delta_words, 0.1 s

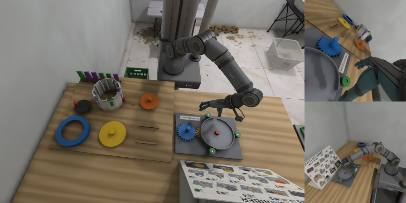R 304 699 369, -1 100 0, -91 -1 42, 81, tips 13 -9 103, 20 88 105, 5 89 105. Base. Camera 1621, 0 85 53, 100 0 0

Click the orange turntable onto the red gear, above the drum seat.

R left 24 up 7 away 8 cw 3 close 21t500516501i500488500m500488500
